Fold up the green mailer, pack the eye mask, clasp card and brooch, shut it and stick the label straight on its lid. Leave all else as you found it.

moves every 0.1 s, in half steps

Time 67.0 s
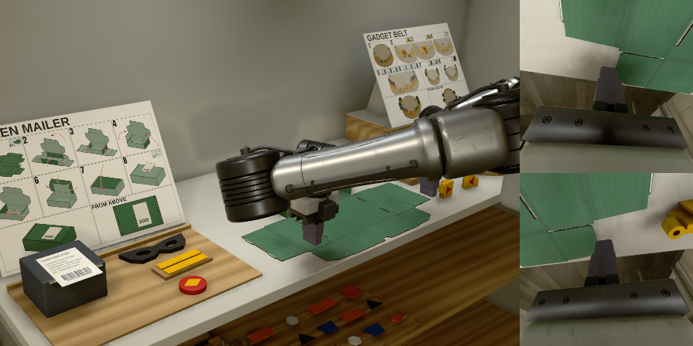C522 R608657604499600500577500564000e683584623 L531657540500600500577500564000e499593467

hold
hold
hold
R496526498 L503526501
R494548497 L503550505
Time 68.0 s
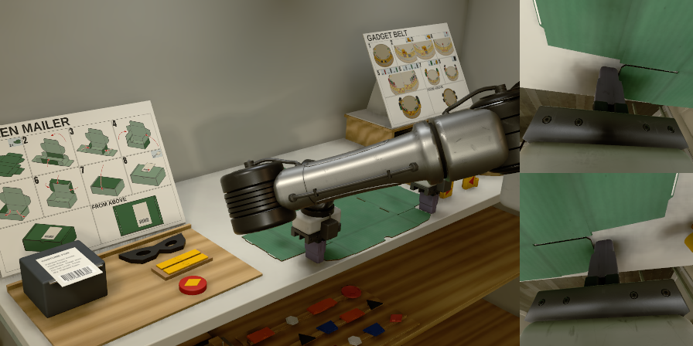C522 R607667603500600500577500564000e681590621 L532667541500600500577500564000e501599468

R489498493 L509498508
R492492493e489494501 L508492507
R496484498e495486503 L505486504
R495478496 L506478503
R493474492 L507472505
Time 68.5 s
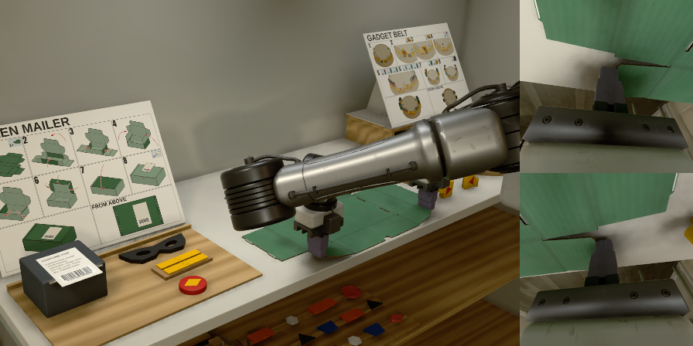C522 R606663602500600500577500564000e679588622 L533663542500600500577500564000e501598469

R490468490 L509468508
R487464489 L514466513
R482466485 L519466517502500499500
R479468484 L522468518
R476472482 L524472518
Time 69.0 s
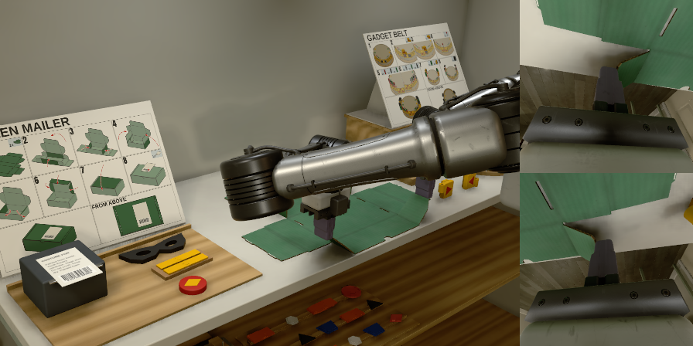C522 R603655600500600500577500564000e677585622 L536655544500600500577500564000e500595472

R475478480 L525478520
R474486478 L526486522e504494532
R473494476 L527494524
R468502472e461502497 L532502528
R463508468 L537506529
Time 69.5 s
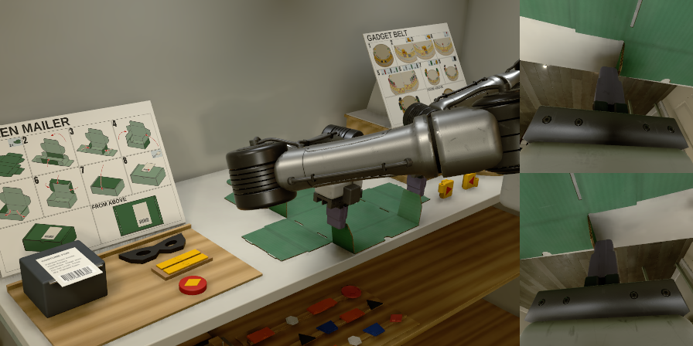C522 R596652594500600500577500564000e669584622 L543652550500600500577500564000e502594480

R461506467 L538506531
R461510467 L539510533
R464520470 L538520531
R468528472 L535528529
R473534476 L529534523
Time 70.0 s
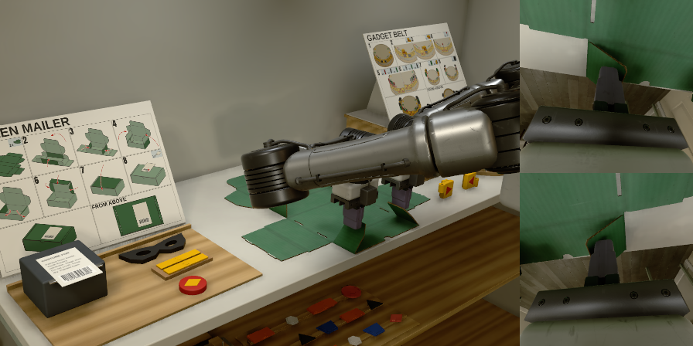C522 R585657585500600500577500564000e657589619 L554657559500600500577500564000e508599492

R477536481 L522536518
R486536487 L513534511
R492532493e486512492 L508532507
R496522498 L505524504
R499512498 L503512501
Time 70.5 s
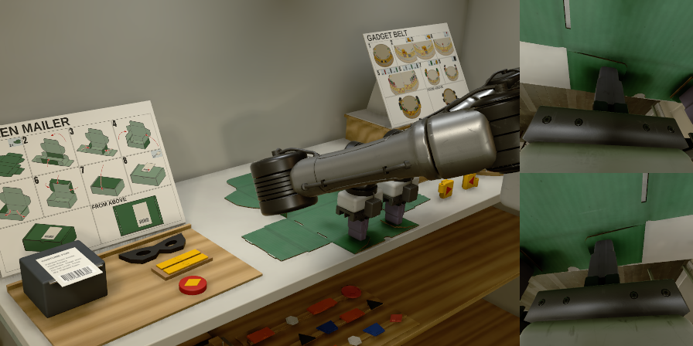C522 R582664582500600500577500564000e652593616 L557664562500600500577500564000e512604495

L500506500
R502502499 L500502500
R507482505 L494482494
R515458510 L486458487
R525446523 L472446479e473464476
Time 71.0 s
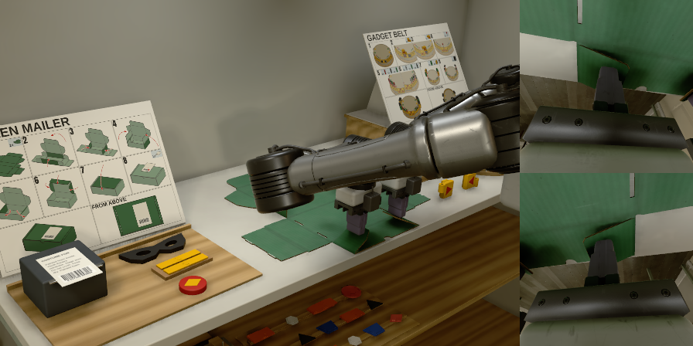C522 R584659584500600500577500564000e654591618 L555659560500600500577499564000e510602493

R537450532 L463450471e469462465
R545464539 L453464462
R551482540 L451482459
R552498542 L450498457
R548506539 L454506460
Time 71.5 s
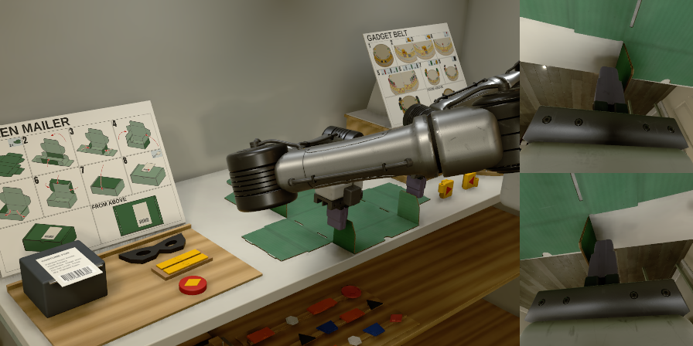C522 R597652595500600500577500564000e670585622 L542652549500600500577499564000e502595480

R530506524 L470506476
L491502492
hold
hold
R504472502500500500540e505480504 L499474510
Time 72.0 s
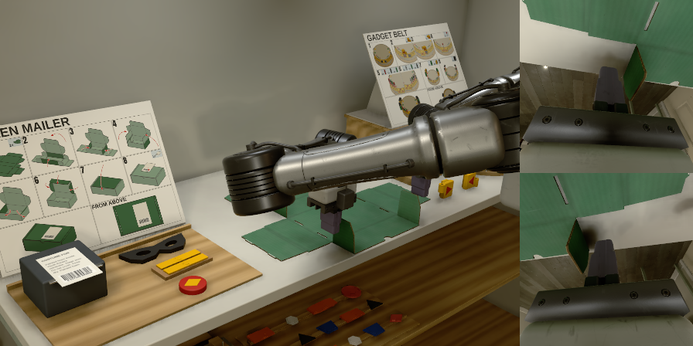C522 R599653597500600500577500564000e674585622 L540653547500600500577500564000e501595476

R505450504500494500540e506468506 L498450524500506500540
R497462502500466500540e498476504 L506456554500534500540
R488490491500434500540e482488501 L519480577500566500540
R486504487500420500540e474494499 L526492586500580500540
R484504488500418500540e474492499 L526494589500582500540
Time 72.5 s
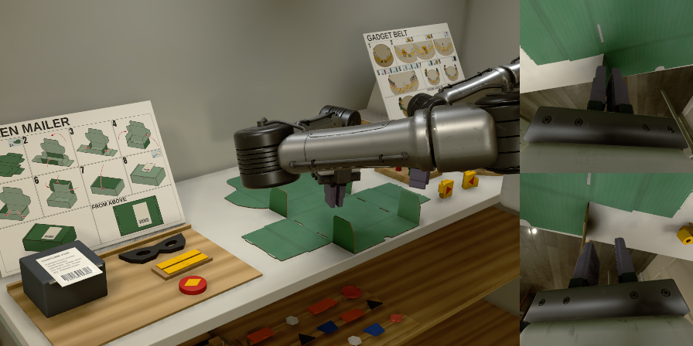C522 R597646595500600500537500593029e672579623 L544644565501600500598499520011e504590491

R482502489500418500540 L524500590501582502540
R482502489500418500540 L522508587501582502540
R484502488500418500540 L519526581500582500540
R483502487500418500538 L513544575500582500537e548508565
R483502487500418500500e474488499 L505562566502582499500e549514557
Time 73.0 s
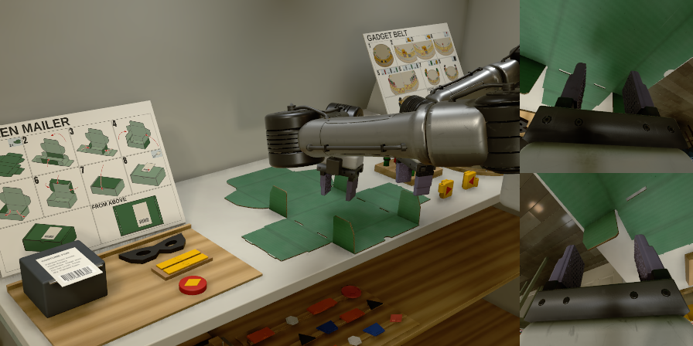C522 R593647593500600500468500595070e665578623 L548650586500600499587499451051e517589512

R486502487500424500500e476486498 L501566555503576501500
R492502493500454500500 L501544530503548501500
R499502498500484500500
hold
hold
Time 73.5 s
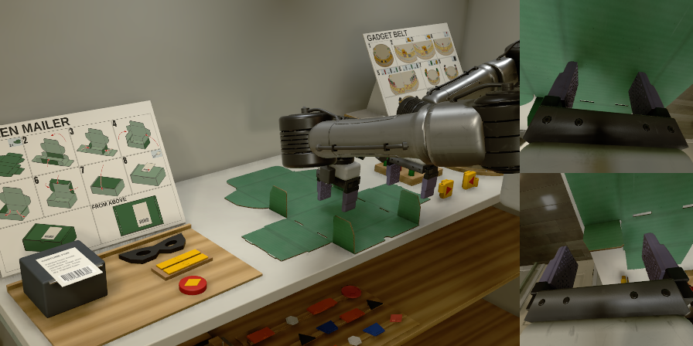C522 R591647591500600500436500577090e662576622 L549659593500600500564500423070e523592518

R500520500 L500522500
R500542500 L498540501
R499550498 L500538500
R498544501 L500524500
R498528504 L498520501
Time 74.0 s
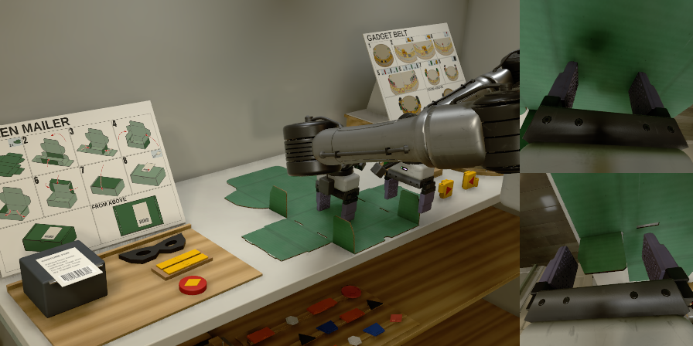C522 R591658591501600500436501577090e661582621 L548666593500600500564500423070e525596518

R496514505 L500520500
R493506508 L499522498
R493502511
R493490511
R491480512
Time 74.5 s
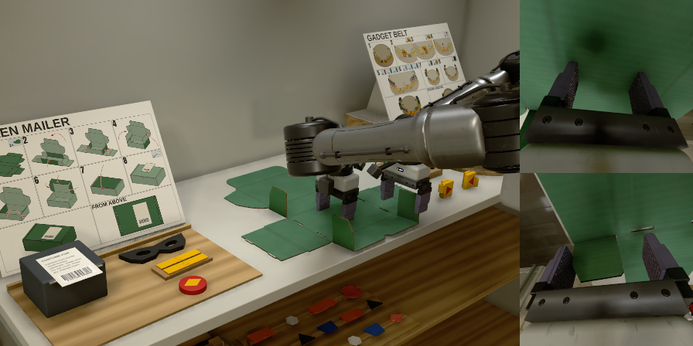C522 R589658593501600499436501577090e660582621 L548666594500600500564500423070e526596519

R487474517 L501522497
R484474521
R479474524 L502522496500502500500
R478476526501500502495
R477480529
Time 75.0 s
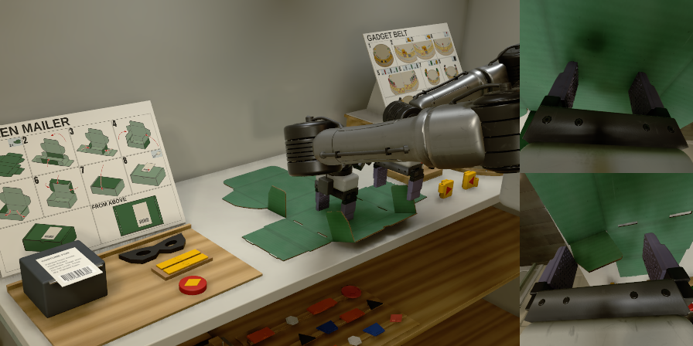C522 R585652597501600499436502577091e658579621 L548666594500600500565500424070e526596519

R476484530504502502491e486484499
R474488531
R472494532503500501495
R474502531
R477508529502500503495
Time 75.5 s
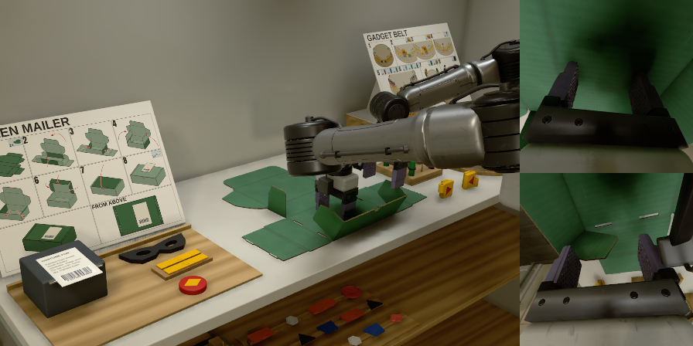C522 R577649606501600499436502577075e654577620 L548666594500600500565500424070e526597519

R482512524
R486516520 L503516494500502500480
R489516513 L505486493
R493516508 L509450488500502500460
R498518504 L516416479
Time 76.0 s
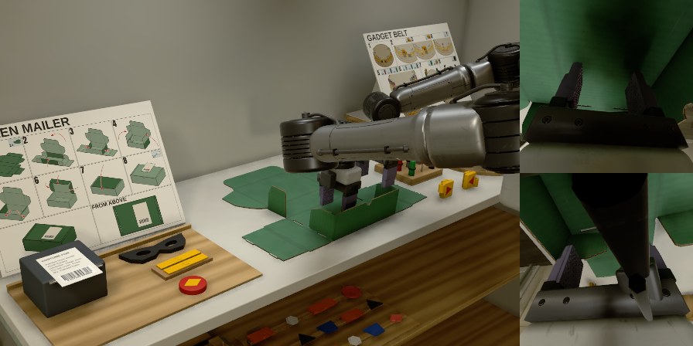C522 R574650610500600499436501577074e651579619 L550659592500600500564500423055e524594518

R500522500 L525406467
L540426449e467460478
L553454435e471470477
R506518494 L553488435
L542516448497500499494
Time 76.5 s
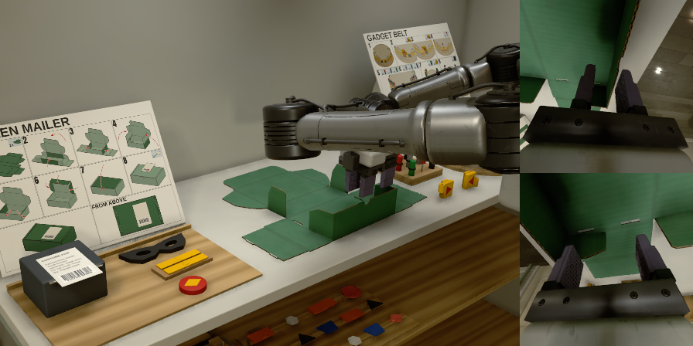C522 R573651611501600499436501577073e650579619 L561646579500600501564501423030e516586512

L526546469
L511564487499500498488
L504566495
L501556497500500500482
L501544497
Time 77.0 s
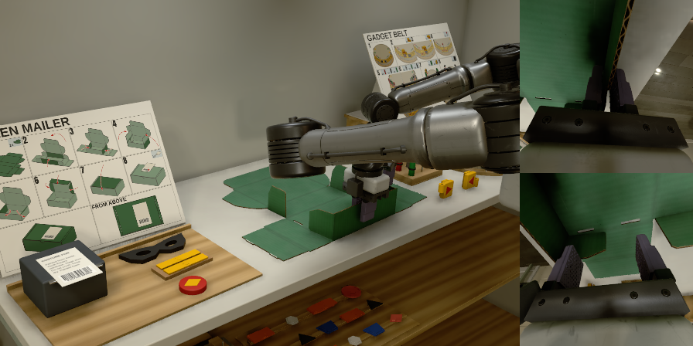C522 R573651611501600499436501577073e650579619 L562661577500600500564500423012e518595511

L502532496500500500495
L502522496
L502518496500500500491
L502518496
L504522495
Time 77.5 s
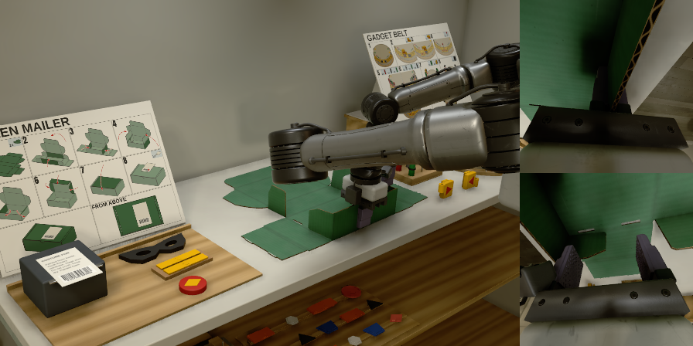C522 R573651611501600499436501577074e650579619 L562664577500600500565500424003e519597511

L507524492
R506518494
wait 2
R499490505503500501516
R490466522
R465462552e474478494
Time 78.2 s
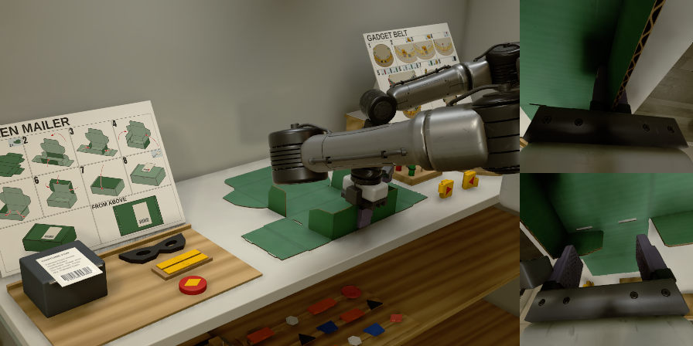C522 R572647613501600499436501577074e650578619 L562664577499600501565502424003e519597511

R447482572e453492483
R436504578501498502500e433510471
R440522573501496502500e424524463
R463544544e446534466
R489562513e471538477
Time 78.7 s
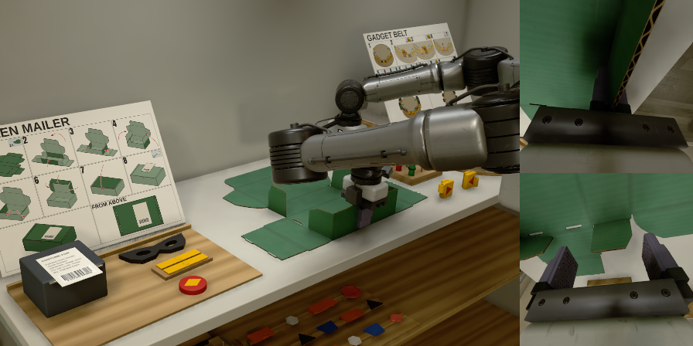C522 R558648631500600500435500576090e634581612 L562664577499600501565501424002e519597511

R503560498
R509540492
R514520488
R518506483
R518494478
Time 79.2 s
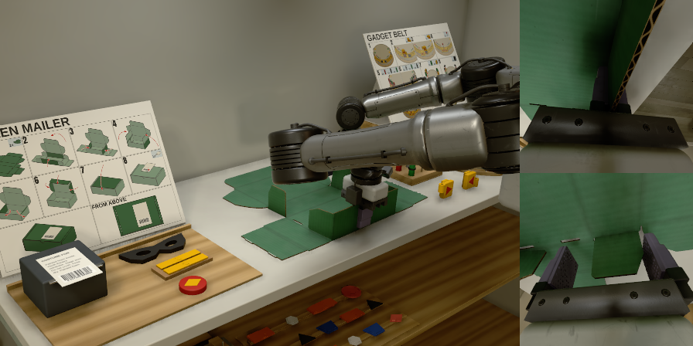C522 R559658630500600500435499576090e635586611 L562664577499600501565501424003e519597511

R518484478
R520480475
R525480472
R528484468
R528486468496500498495
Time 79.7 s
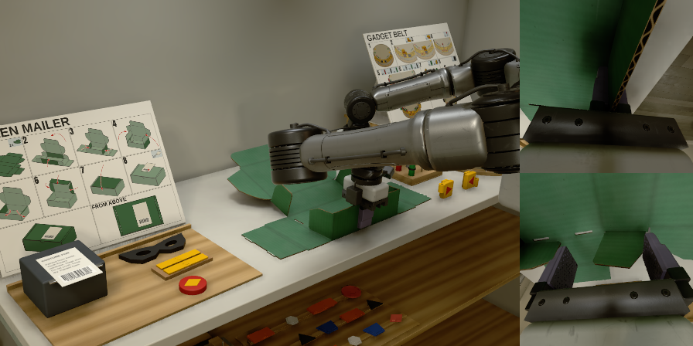C522 R563652625498600502435498576091e641581615 L562664577500600501563501422003e519598510

R529490465e520484511
R530494464495500496491
R532498463
R532502463495500496489
R532510463
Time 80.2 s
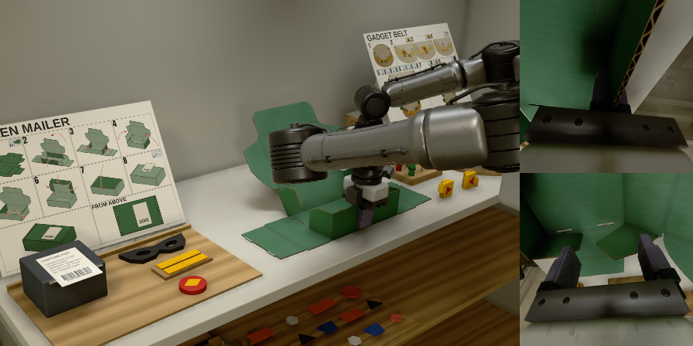C522 R569648617499600501435498576079e648577618 L562664577500600501563501422002e519597510

R530514467496500498495
R526518469
R522518474496500498485
R519518480
R515516487498500497500
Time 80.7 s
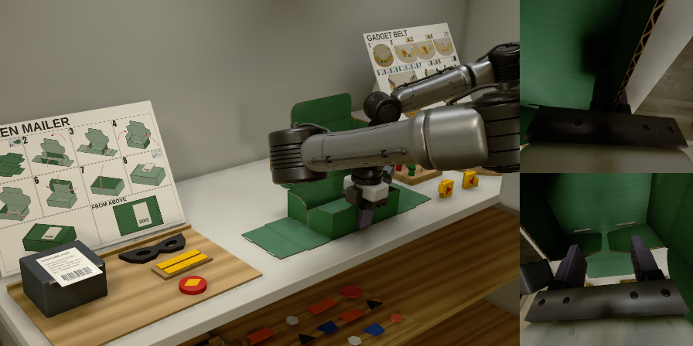C522 R574650611499600501435499576060e652578620 L562664577500600501563501422002e519597511

R509518492
R506524494
R507526496
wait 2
L502516496498498501523
L502506496
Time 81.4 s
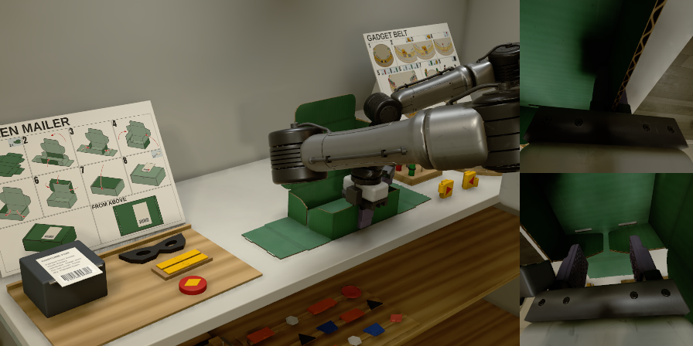C522 R574651611499600501435499576058e652579620 L562664577501600500563500422002e519597510

L502480496
L502448496
L502414496e479448500
L492408493502494499491
L465420479500470500500
